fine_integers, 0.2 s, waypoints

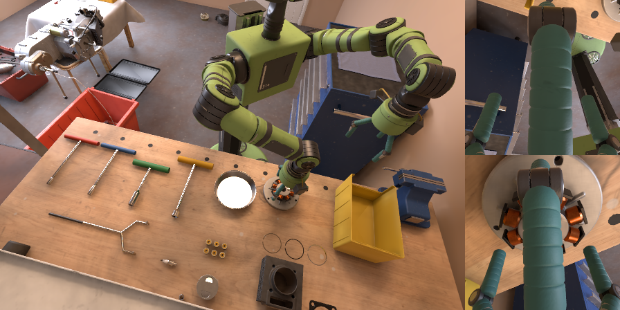R 470 -176 44, -1 0 -100, -74 -67 1, 101. L 530 22 260, 0 0 -100, 0 -100 0, 102. Camera 629 -560 760, -43 35 -83, 53 85 8
47048,-17595,4383,28675,-12769,-159,10059,52959,2209,25979,-31415,-33,-5,10200

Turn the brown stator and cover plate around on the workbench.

47047,-17595,3083,28698,-12770,-124,10061,52963,2204,25958,-31411,-33,2,10200
